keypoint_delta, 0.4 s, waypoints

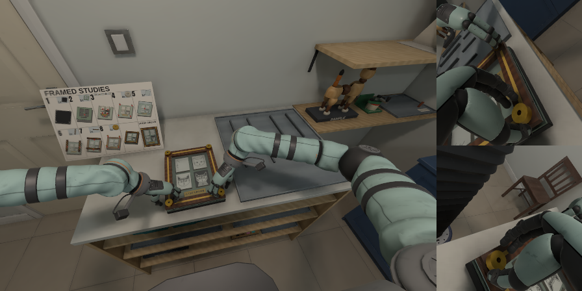R 18 525 292, 0 100 0, -80 0 -60, 32, tips 13 17 105, 20 62 106, 6 62 105. L -161 526 251, -2 100 0, -93 -2 -38, 33, tips 13 -16 105, 20 -62 105, 5 -62 105. Base. Head -12 42. Camera 591, 1 72 69, 100 -1 0

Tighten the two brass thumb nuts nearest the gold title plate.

R499500499466500520534500480t500500500i500501499m500500500 L500500500533501473474500522t500501500i501499500m500500500 B500500500
